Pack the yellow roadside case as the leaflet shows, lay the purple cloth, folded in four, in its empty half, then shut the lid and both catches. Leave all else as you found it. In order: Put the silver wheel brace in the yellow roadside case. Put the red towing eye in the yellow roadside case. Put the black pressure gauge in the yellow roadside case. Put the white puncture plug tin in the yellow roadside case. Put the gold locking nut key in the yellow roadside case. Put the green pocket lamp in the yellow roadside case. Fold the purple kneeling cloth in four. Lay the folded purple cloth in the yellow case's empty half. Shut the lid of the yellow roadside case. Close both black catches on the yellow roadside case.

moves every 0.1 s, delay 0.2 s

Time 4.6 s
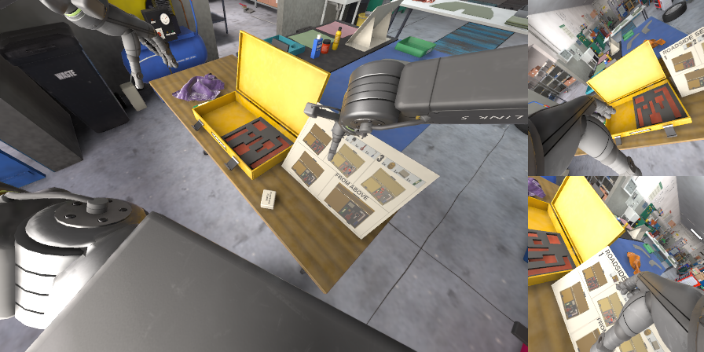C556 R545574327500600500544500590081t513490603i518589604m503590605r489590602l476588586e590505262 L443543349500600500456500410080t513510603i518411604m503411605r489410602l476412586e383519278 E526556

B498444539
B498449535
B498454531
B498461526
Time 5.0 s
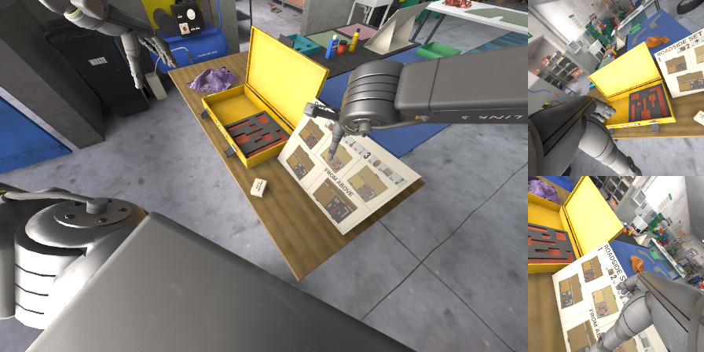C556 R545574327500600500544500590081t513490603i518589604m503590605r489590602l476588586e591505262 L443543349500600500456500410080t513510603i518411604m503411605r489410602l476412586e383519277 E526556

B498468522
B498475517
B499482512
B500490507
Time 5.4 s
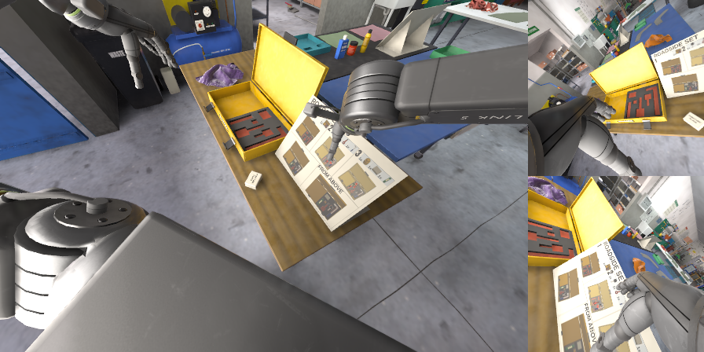C556 R545574326500600500544500590081t513490603i518589604m503590605r489590602l476588586e591505262 L443543349500600500456500410080t513510603i518411604m503411605r489410602l476412586e383519276 E526556

B500495504
B500495505
B500489512
B500482520
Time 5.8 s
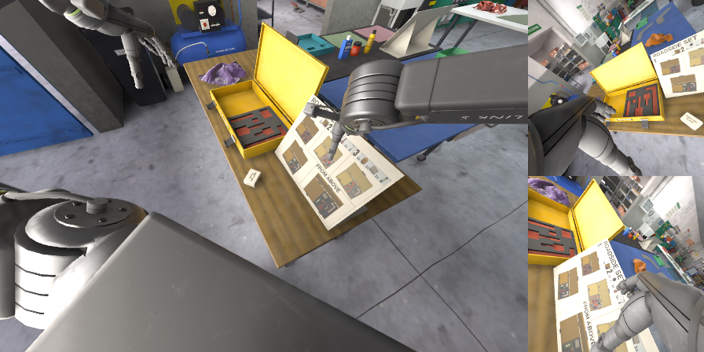C556 R545574326500600500544500590081t513490603i518589604m503590605r489590602l476588586e592505262 L443543349500600500456500410080t513510603i518411604m503411605r489410602l476412586e385519274 E526556

B500475527
B500468534
B501462541
B501457547
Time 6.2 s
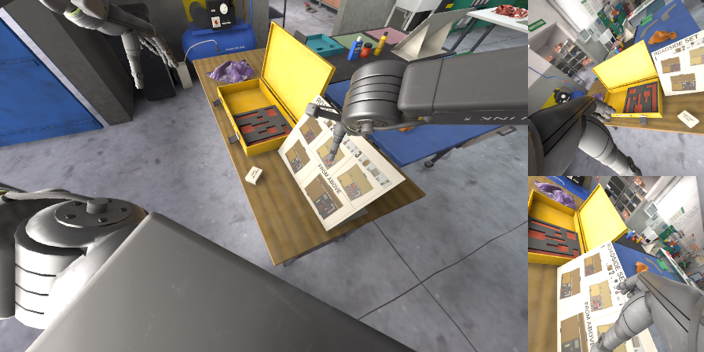C556 R546574326500600500544500590081t513490603i518589604m503590605r489590602l476588586e593505260 L444543348500600500456500410080t513510603i518411604m503411605r489410602l476412586e385519276 E526556

B501452553
B502447558
B503442563
B503438567
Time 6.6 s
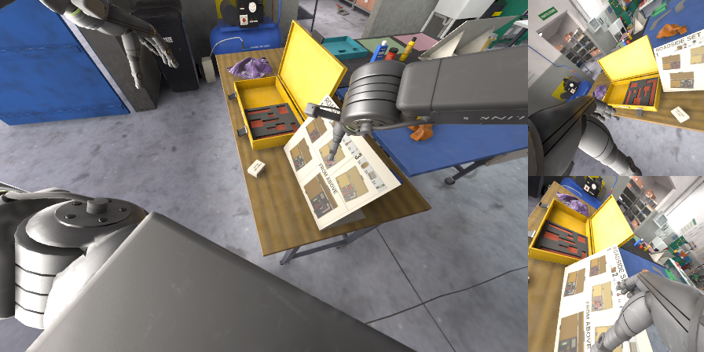C556 R546574326500600500544500590081t513490603i518589604m503590605r489590602l476588586e592505260 L444543349500600500456500410080t513510603i518411604m503411605r489410602l476412586e384519277 E526556

B503434571
B504431575
B504429578
B504428579
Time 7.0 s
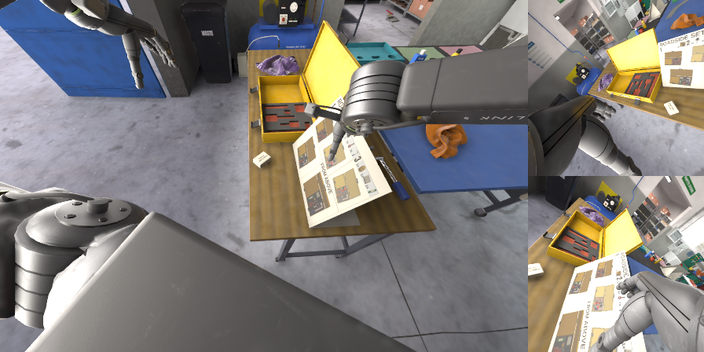C556 R546574326500600500544500590081t513490603i518589604m503590605r489590602l476588586e591505261 L444543349500600500456500410080t513510603i518411604m503411605r489410602l476412586e384519279 E526556

B504427580
B504426580
B504426580
B504427580
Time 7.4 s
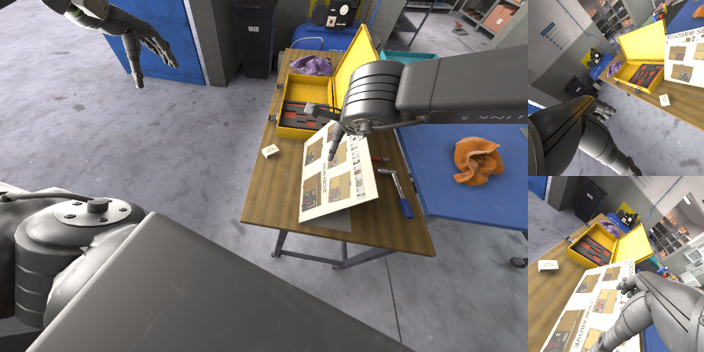C556 R545574326500600500544500590081t513490603i518589604m503590605r489590602l476588586e591505261 L444543349500600500456500410080t513510603i518411604m503411605r489410602l476412586e383519280 E526556

B505429579
B504431576
B504433572
B503436569
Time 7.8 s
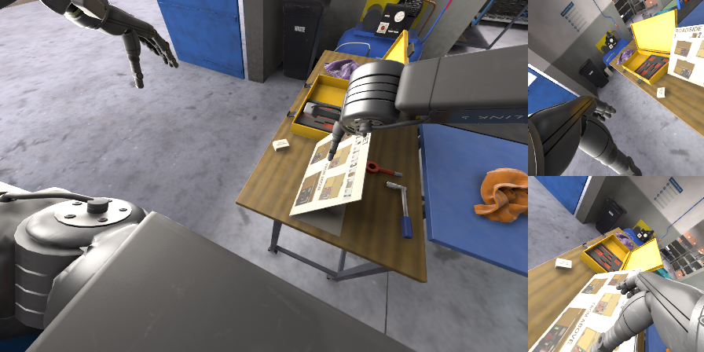C556 R545574327500600500544500590081t513490603i518589604m503590605r489590602l476588586e591505261 L443543349500600500456500410080t513510603i518411604m503411605r489410602l476412586e383519279 E526556

B503440565
B502445561
B502450555
B501455550
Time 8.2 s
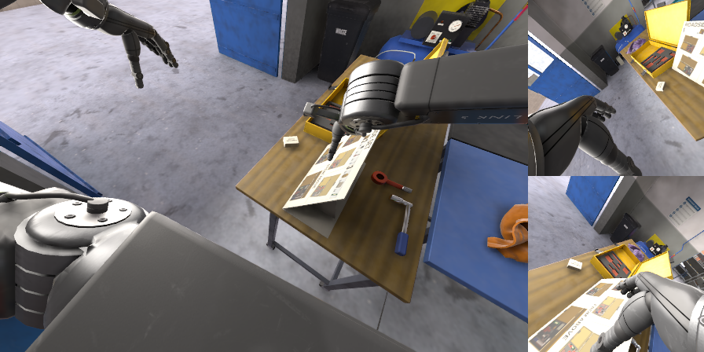C556 R545574327500600500544500590081t513490603i518589604m503590605r489590602l476588586e591505261 L443543349500600500456500410080t513510603i518411604m503411605r489410602l476412586e383519278 E526556

B501460543
B500466537
B500472530
B500479523
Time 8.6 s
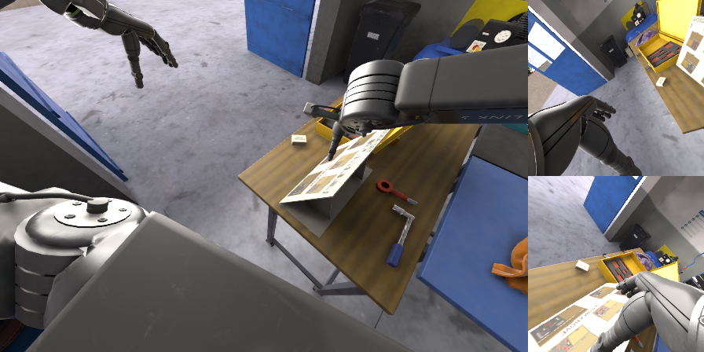C556 R545574326500600500544500590081t513490603i518589604m503590605r489590602l476588586e591505262 L443543349500600500456500410080t513510603i518411604m503411605r489410602l476412586e384519276 E526556

B500485516
B500492509
hold
hold
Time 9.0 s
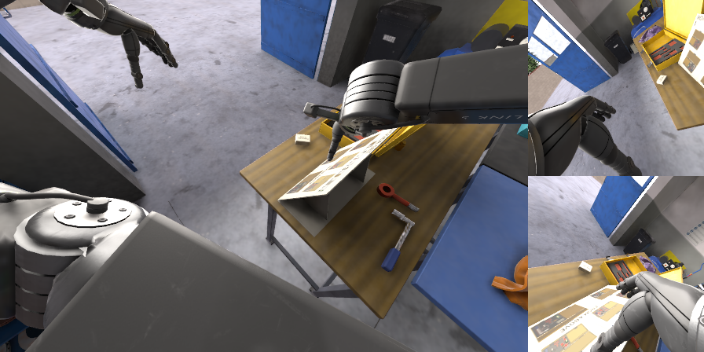C556 R545574326500600500544500590081t513490603i518589604m503590605r489590602l476588586e592505262 L443543349500600500456500410080t513510603i518411604m503411605r489410602l476412586e384519275 E526556

hold
hold
hold
hold
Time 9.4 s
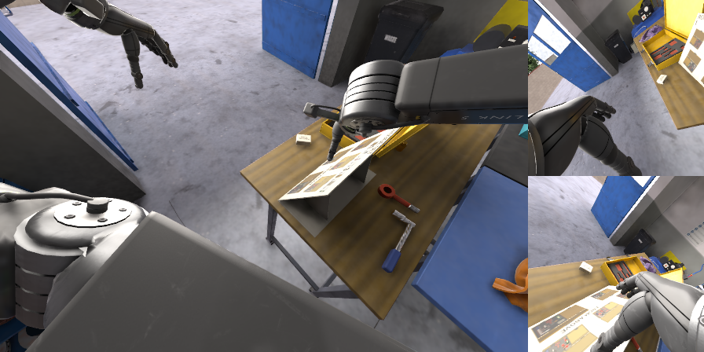C556 R545574326500600500544500590081t513490603i518589604m503590605r489590602l476588586e593505261 L443543349500600500456500410080t513510603i518411604m503411605r489410602l476412586e385519273 E526556

hold
hold
E498500
E483499
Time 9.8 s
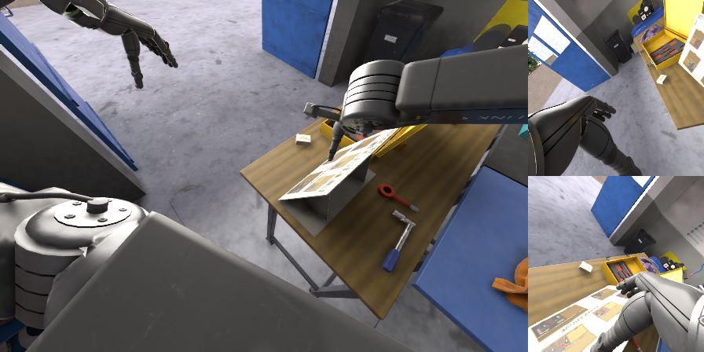C556 R545574326500600500544500590081t513490603i518589604m503590605r489590602l476588586e593505262 L443543349500600500456500410080t513510603i518411604m503411605r489410602l476412586e385519274 E526556

E455498
E421497
E390496
E368496
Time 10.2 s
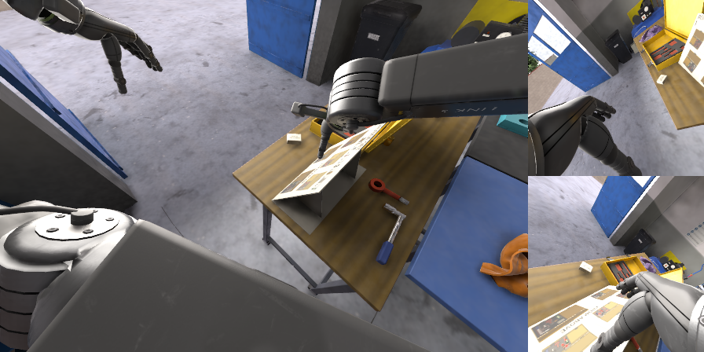C556 R535574330500600500534500594081t513490603i518589604m503590605r489590602l476588586e589505271 L432543342500600500466500406080t513510603i518411604m503411605r489410602l476412586e381519262 E520556

E360495
E367496
E388496
E421497
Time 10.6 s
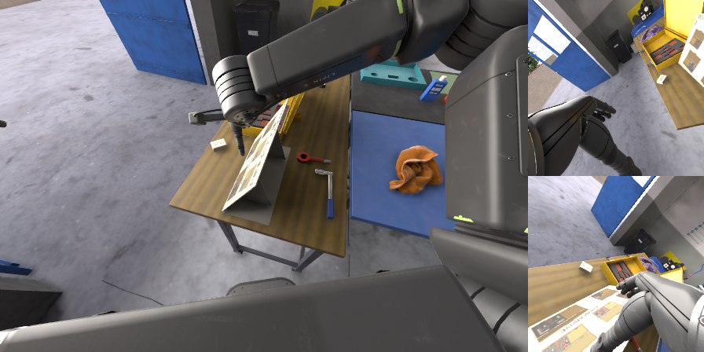C554 R479574333500600500480500598081t513490603i518589604m503590605r489590602l476588586e556505311 L384543290500600500519500402080t513510603i518411604m503411605r489410602l476412586e382520195 E488554

hold
hold
hold
hold
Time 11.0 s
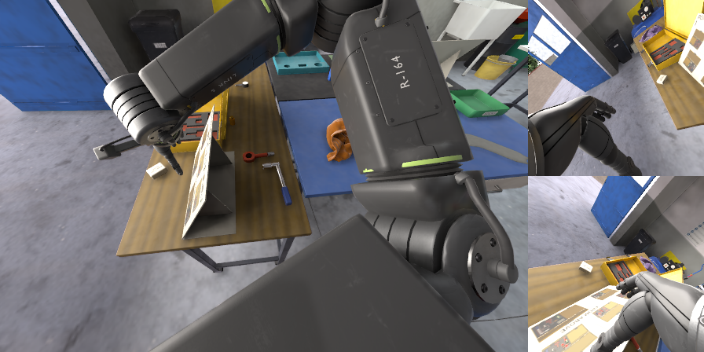C554 R446575320500600500449500586081t513490603i518589604m503590605r489590602l476588586e526505324 L371543248500600500551500414080t513510603i518411604m503411605r489410602l476412586e401520158 E469554

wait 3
R502500499
R501502495496501501500
R500505487488503503500
R499509477477506506500
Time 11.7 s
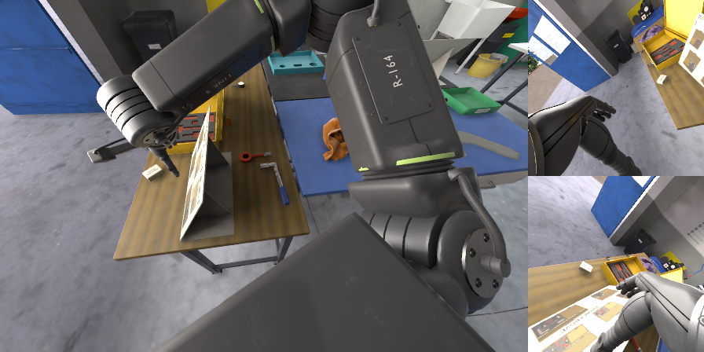C554 R445575319500600500448500586081t513490603i518589604m503590605r489590602l476588586e525505324 L371543246500600500552500414080t513510603i518411604m503411605r489410602l476412586e402520156 E469554

R497510465466510509500e509520514
R495507455455514511500e512526517
R492498447443520513500e516533519
R489485444432526514500e521541522
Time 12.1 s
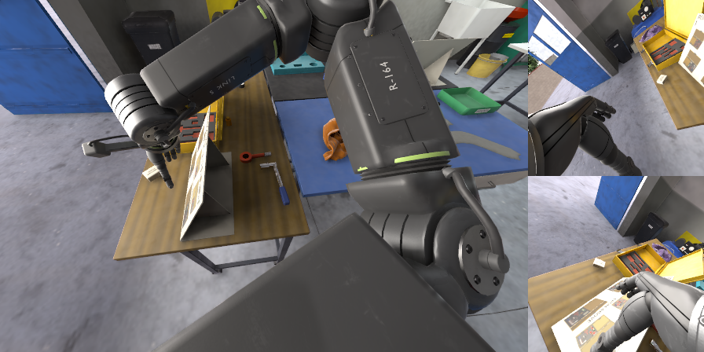C554 R444578311492596474454520587081t513490603i518589604m503590605r489590602l476588586e527509327 L371543246500600500552500414080t513510603i518411604m503411605r489410602l476412586e402520156 E469554

R486468449422532515500e526549522
R484449463414538513500e532554521
R484433488406544511500e536559517
R486423522399548508500e543562513
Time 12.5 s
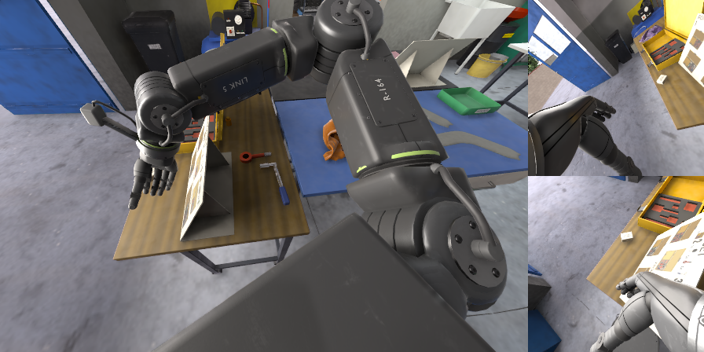C554 R438571291464551422469572562081t513490603i518589604m503590605r489590602l476588586e532521333 L371544246500600500552500414080t513510603i518411604m503411605r489410602l476412586e402520156 E469554

R492424560394552505500
R503437597390554501500
R519462627387554499500
R537494646386554498500
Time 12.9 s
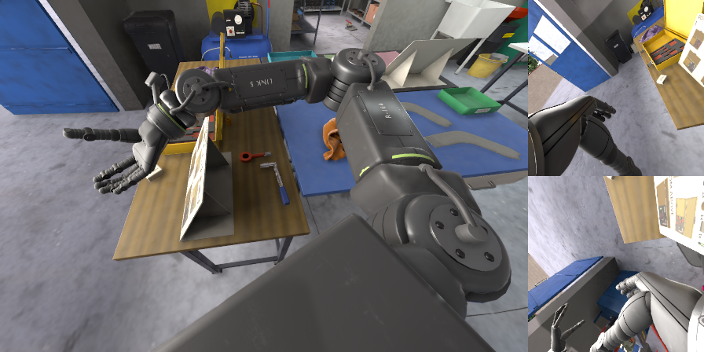C554 R432544299422463449473593475081t513490603i518589604m503590605r489590602l476588586e545539338 L371543246500600500552500414080t513510603i518411604m503411605r489410602l476412586e402520156 E469554

R557529650387553497500
R576559640390552497500e559538476
R591582618395551498500e558531472
R600596590401549497500e555523470
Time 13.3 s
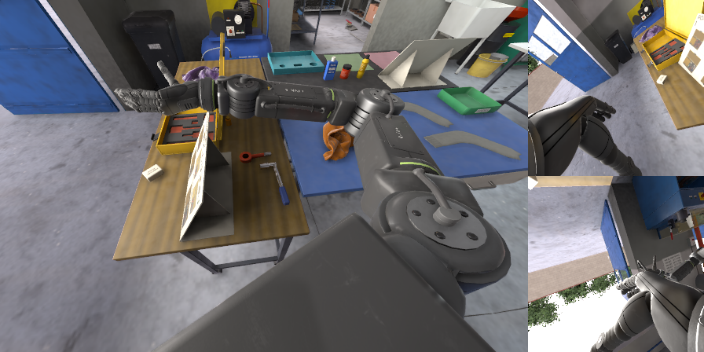C554 R443543348422470555438518423081t513490603i518589604m503590605r489590602l476588586e563556335 L370543246500600500552500414080t513510603i518411604m503411605r489410602l476412586e401520156 E469554

R603600559408547497500e550513470
R601594531415544496500e546504471
R594582507424541496500e540498473
R584568490433537496500e534494476
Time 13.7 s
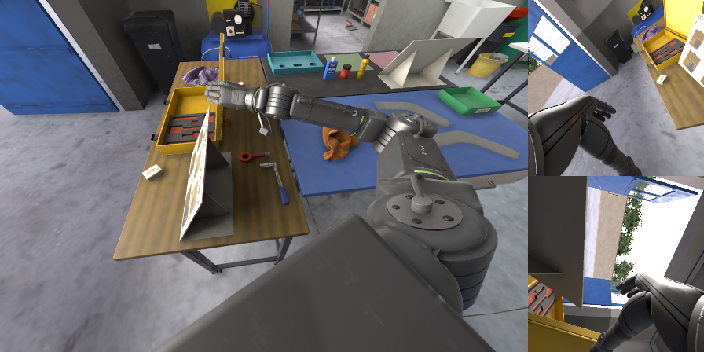C554 R475575378463554576409461483081t513490603i518589604m503590605r489590602l476588586e581564326 L370543246500600500552500414080t513510603i518411604m503411605r489410602l476412586e401520156 E469554

R572553479442532495500e528490480
R560539474451527495500e523489483
R548527474460521495500e517489487
R535518477470516496500e513491490
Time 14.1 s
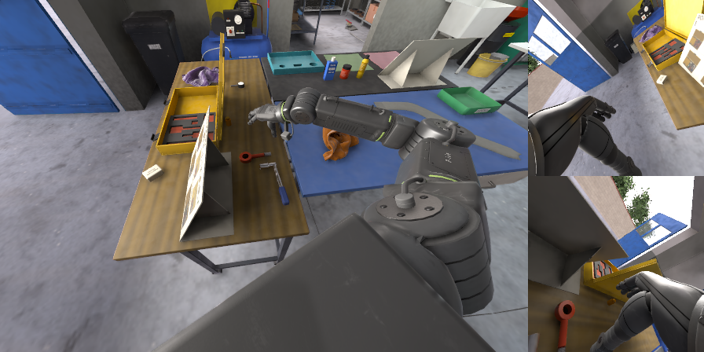C554 R503599374488595527414476546081t513490603i518589604m503590605r489590602l476588586e593563318 L370543246500600500552500414080t513510603i518411604m503411605r489410602l476412586e401520156 E469554

R523510483480511497500e509494493
R513505489488507498500
hold
hold
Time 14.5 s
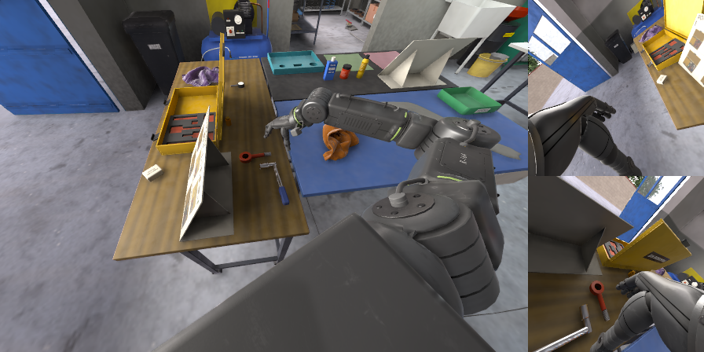C554 R514605366493600497424497565081t513490603i518589604m503590605r489590602l476588586e598559314 L370543246500600500552500414080t513510603i518411604m503411605r489410602l476412586e401520156 E469554

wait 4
R501499499
hold
hold
R501502497500496500500t500503501i500497501m500497500r500497500l500498501
R501507495500492500500t500509501i500491501m500491500r500491500l500494503
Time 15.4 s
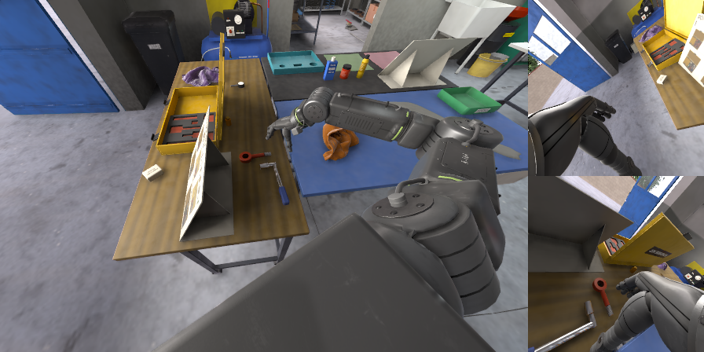C554 R515605365494600493425500566081t513490603i518589604m503590605r489590602l476588586e598559313 L370543246500600500552500414080t513510603i518411604m503411605r489410602l476412586e401520156 E469554

R502514491500485500500t500512501i500488501m500488500r500488500l500492504
R502521488500478500500t500512500i500488500m500488500r500488500
R503527485500472500500t500511500i500489500m500488500r500488500l501494503
R503531484500468500500t500512500i500489500m500488500r500488500l501491502
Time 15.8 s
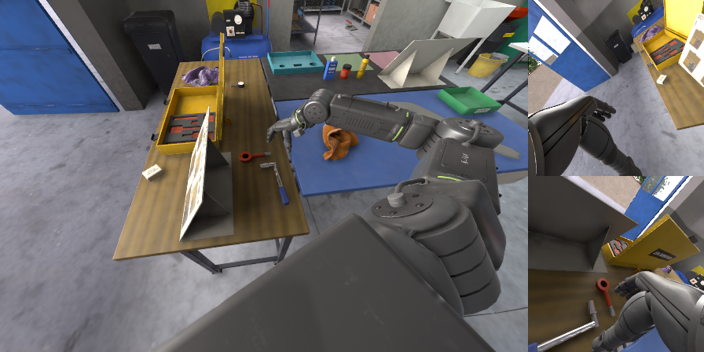C554 R515607364495600493420500560070t513498605i518580606m503581605r490581602l476582589e599559313 L370543246500600500552500414080t513510603i518411604m503411605r489410602l476412586e401520156 E469554

R503532483500466501500t500513500i500489500m500488500r500488500l500490502
R503533482500465501500t500503500i500496500m500495500r500494500l500490500
R503534482501464501500t501511498i500495499m500497499r500495500l499492499
R503534482501464500500t500500499i500497500m500498500r500498500l499502499
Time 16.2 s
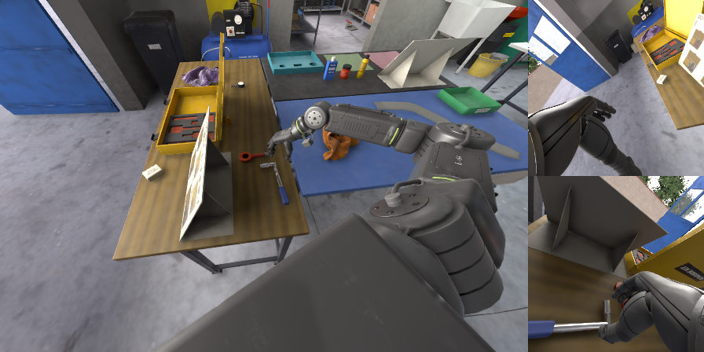C554 R516617359498600491405501531041t513513605i518566606m503566605r490566602l478570593e598562313 L370543246500600500552500414080t513510603i518411604m503411605r489410602l476412586e401520156 E469554

R502532483501466500500t500503500i500496500m500496500r500497500l500504499
R502528484500470500500t500510498i500494499l500498499
R502522487500476500500t502528491i500485496m500493498l500494499
R502516490500483500500t500499500i500499500m500499500l500499500
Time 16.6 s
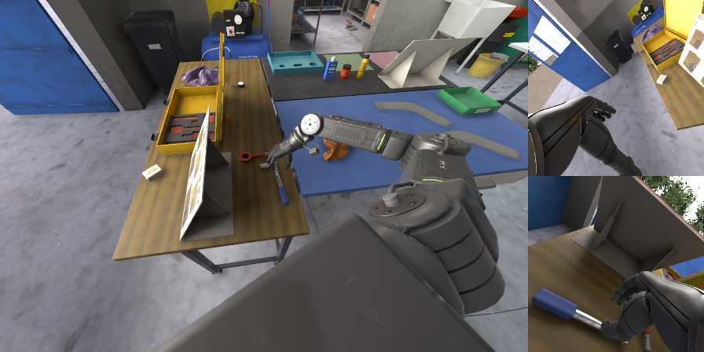C554 R517628354501600492400500491032t513517604i518561605m503562605r490561602l477568592e594570314 L370543246500600500552500414080t513510603i518411604m503411605r489410602l476412586e401520156 E469554

R501509494500489500500t499490503i500506502l500498500
Ri500508502l500499500
hold
hold
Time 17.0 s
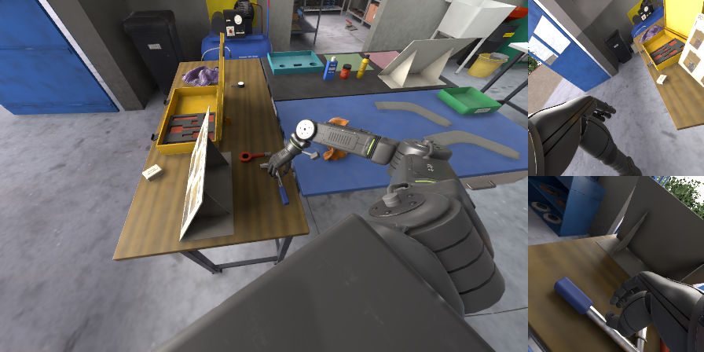C554 R517634350502600492405500469020t513525603i518556605m503559605r490560602l477564592e590574315 L370543246500600500552500414080t513510603i518411604m503411605r489410602l476412586e401520156 E469554

hold
R501505500500501500500
R501512500
R501520500500502500500
R501524500
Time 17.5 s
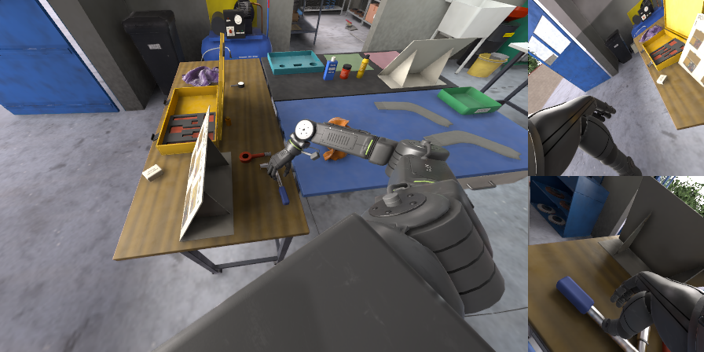C554 R517635350503600492406500467027t512519605i518559605m503559605r490560602l477562592e590575315 L370543246500600500552500414080t513510603i518411604m503411605r489410602l476412586e401520156 E469554

R501524499
R501520499
R501513499
R500507499
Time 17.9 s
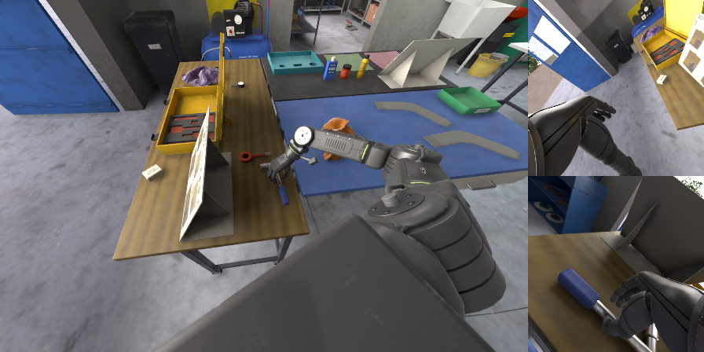C554 R517642350502600491405500469027t512519605i518559605m503559605r490560602l477562592e588578315 L370543246500600500552500414080t513510603i518411604m503411605r489410602l476412586e401520156 E469554

hold
Rt500503500i500497500m500498500r500497500l500497500
Rt500506500i500495500m500495500r500495500l500495500
Ri500495500r500495500l500495500
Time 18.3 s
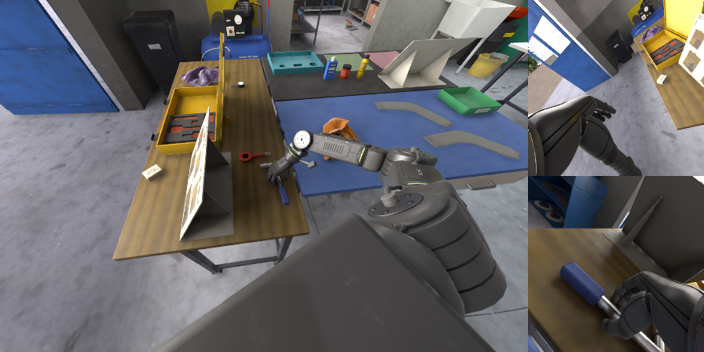C554 R517645350502600491405500469027t512519605i518559605m503559605r490560602l477562592e587580315 L370543246500600500552500414080t513510603i518411604m503411605r489410602l476412586e401520156 E469554

Rt500505500i500495500m500495500r500495500l500495500
Rt500504500i500495500m500495500r500495500l500495500
Rt500501500i500495500m500495500r500495500l501495500
Rt500499500i500494500m500495500r500495500l501495500
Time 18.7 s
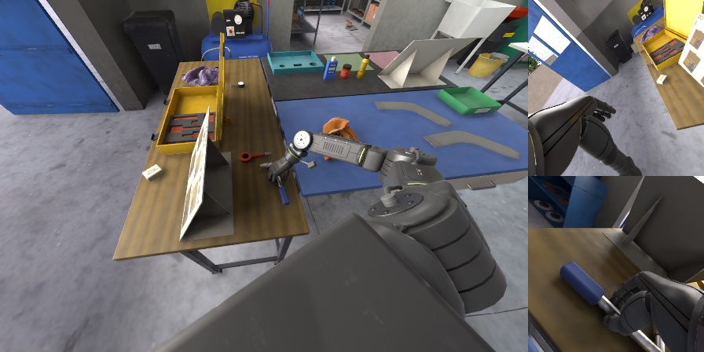C554 R517645350502600492405500469017t512525605i518554605m503554605r490554602l476557592e587580315 L370543246500600500552500414080t513510603i518411604m503411605r489410602l476412586e401520156 E469554

Ri500499499m500495500r500495500l500495500
Rt500502499i500498499m500499500r500494500l500495500
Rt501509498i500496499l500495500
Rt501514496i500493498m500499499r500498499
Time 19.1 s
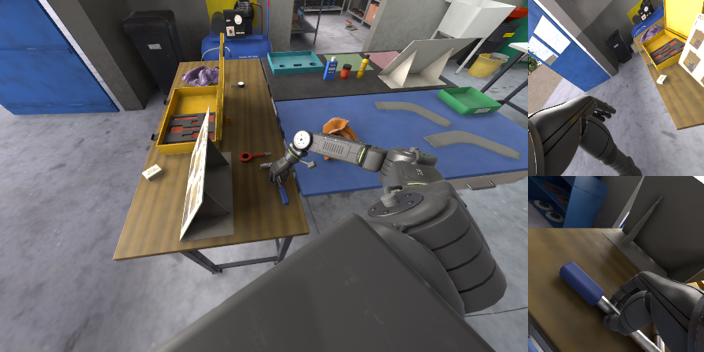C554 R517645350502600492405500469013t512524605i518550606m503549606r490548602l477550592e587580315 L370543246500600500552500414080t513510603i518411604m503411605r489410602l476412586e401520156 E469554

Rt501516495i499491497m500497498r500496498
hold
Rr501497499
Rr501497499
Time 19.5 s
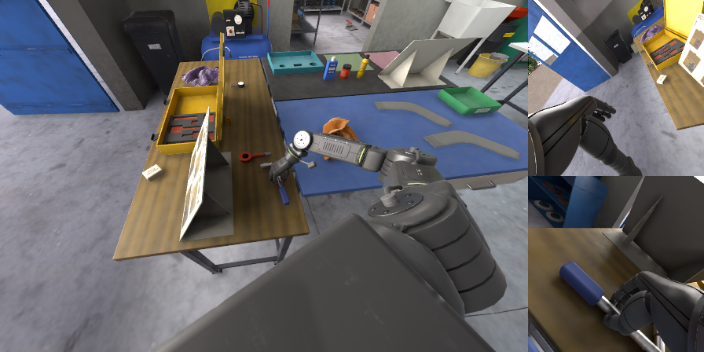C554 R517645350502600491405500469010t513526604i518549605m503548605r489547603l477545592e587580314 L370543246500600500552500414080t513510603i518411604m503411605r489410602l476412586e401520156 E469554

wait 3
R500490499
R500481499
R499465500
R498451502
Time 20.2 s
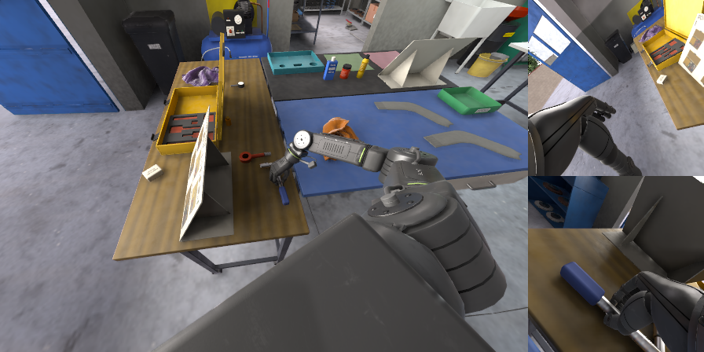C554 R517645350503600491405500469010t513526604i517550606m503549605r489547603l477545592e587579314 L370543246500600500552500414080t513510603i518411604m503411605r489410602l476412586e401520156 E469554

R494433505502502501500t500513496i500490497r501495498
R489422508502503501500e504474509
R486415510503504501500e500475511
R484414511503504501500e495475514
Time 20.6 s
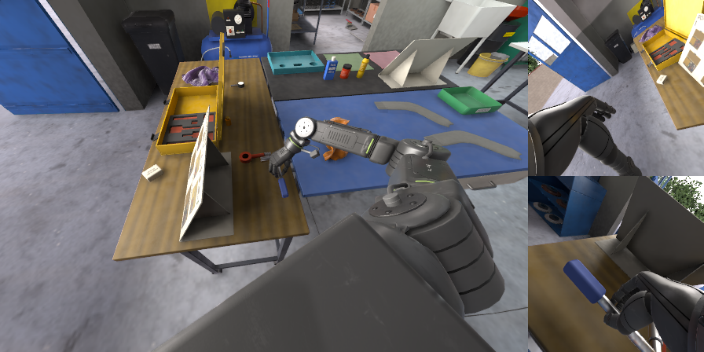C554 R516629351502600493405500470011t513527604i518551606m503550605r489547603l477545592e590574315 L370543246500600500552500414080t513510603i518411604m503411605r489410602l476412586e401520156 E469554

R483420512502504501500t501507498m500498500r500499500l500499500e492470517
R483420513502504501500i500496499e489465519
R483419513502504501500t500497503i500498501m500498501l500499500e487461519
R484417512503504501500t500497503m500497501e485460518
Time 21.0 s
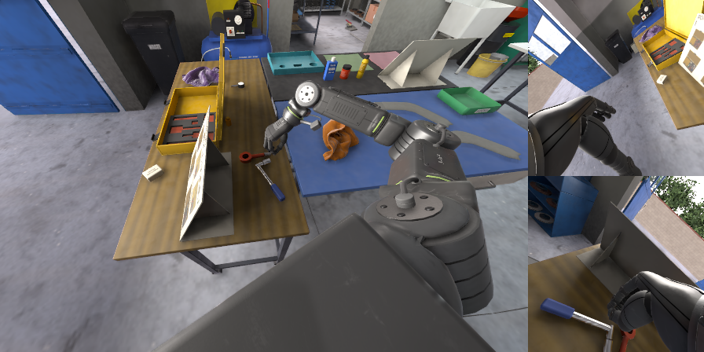C554 R510602356501600496403500474000t512537602i517544604m503546604r490542601l477545592e590566320 L370543246500600500552500414080t513510603i518411604m503411605r489410602l476412586e401520157 E469554

R485422511503504501500t500500502m500497501e484461516
R487430510t501501500m500501500e484463514
R491452506502502501500t501507497i500495498m500499499e489473509
R496474503t502512495i499492497m500497498
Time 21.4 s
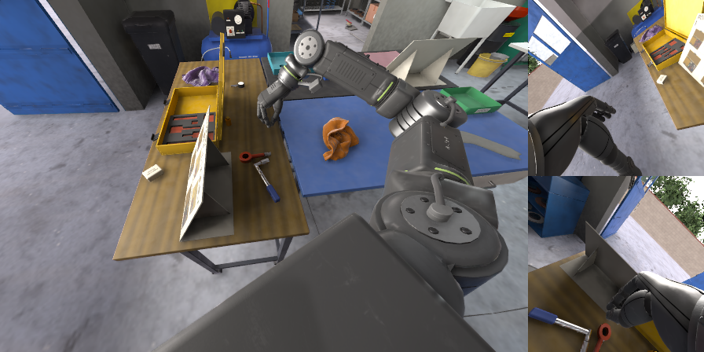C554 R505576360500600498402500478000t512534605i518543606m503543605r490543602l477544592e585553325 L370543246500600500552500414080t513510603i518411604m503411605r489410602l476412586e401520156 E469554

Rt501509497i499494498m500497499
Rt501503499i500497499m500499500
Ri500496499
hold
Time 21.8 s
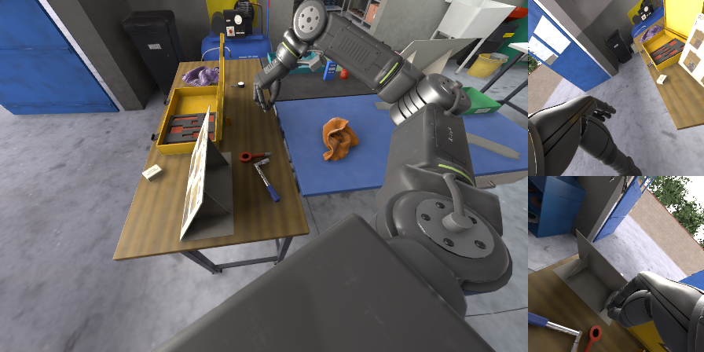C554 R503567361500600500402500479000t512536604i517543606m503542604r490543602l477544592e583546327 L370543246500600500552500414080t513510603i518411604m503411605r489410602l476412586e401520156 E469554

Rt501501500i500499500
Rt501490503i500513503m501495494r500496497l501499499
Rt500476503i499529502m502489478r502488484l505492493
Rt501467501i496541498m502493465r503487467l508485478
